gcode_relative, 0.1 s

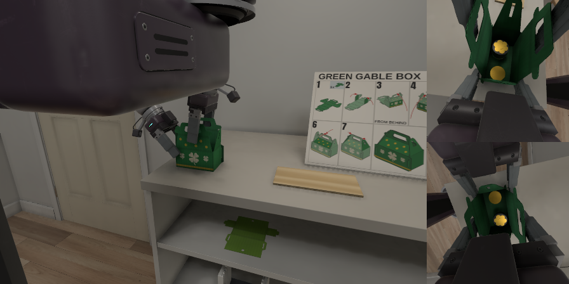R 432 -29 98, 0 18 -98, 100 -1 0, 94. L 431 34 47, -2 -67 -74, -100 1 1, 79. Base. Camera -196 -304 290, 89 33 -30, 34 -94 -2

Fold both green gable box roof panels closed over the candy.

T2 G91 G1 X-0.1 Y0.1 Z0.3 A0.0 B0.0 C0.0 S77.0
